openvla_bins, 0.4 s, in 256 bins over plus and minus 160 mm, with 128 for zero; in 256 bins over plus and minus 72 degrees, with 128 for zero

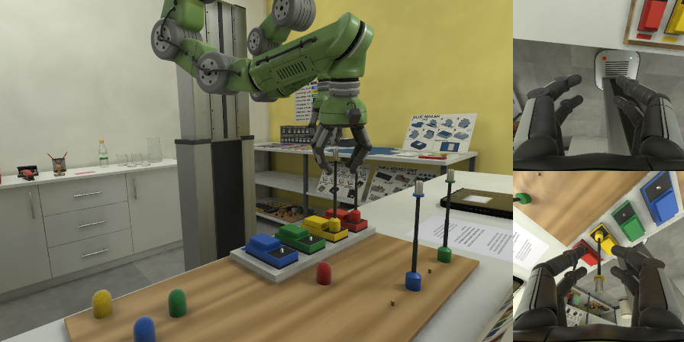R 181 -13 652, 4 93 36, -100 4 -1, 37, tips 18 -26 147, 18 27 147, -18 27 147, -18 -27 147. L 227 -104 964, 3 99 17, -72 14 -68, 49, tips 18 33 147, 18 -32 147, -18 -32 147, -18 32 147. Base. Camera 1057, -3 -99 -17

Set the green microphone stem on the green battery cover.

127 94 126 109 129 127 74 128 128 128 128 128 128 128 128 128 128 128 128 128 128 128 128 128 128 100 128 128 128 128 128 128 128 128 128 128 128 128 128 128 128
